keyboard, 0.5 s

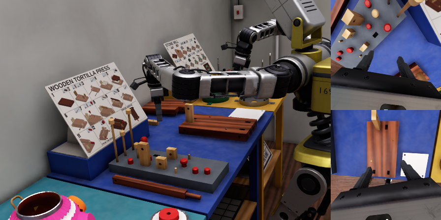R 266 410 1511, -33 94 7, 23 1 97, 79. L -66 459 1279, 0 100 0, -7 0 100, 66. Base. Camera 643, -3 33 95, 100 9 0

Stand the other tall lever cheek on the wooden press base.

L> a44 r2 s91 q41
